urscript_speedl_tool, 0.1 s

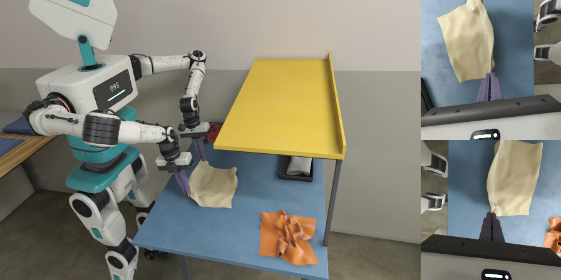R -162 769 904, 18 98 1, 95 -17 -27, 2. L -103 770 1112, 14 98 -10, -95 16 27, 2. Base. Camera 841, -4 52 85, 100 9 0

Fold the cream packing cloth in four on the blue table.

speedl(in_tool([-0.002, -0.115, 0.047, 0.41, -0.01, 0.02]), a=5) # right
rq_move(255) # right
speedl(in_tool([-0.001, 0.114, 0.047, -0.40, -0.02, -0.02]), a=5) # left
rq_move(255) # left
set_base([0.000, 0.000, 0.00])
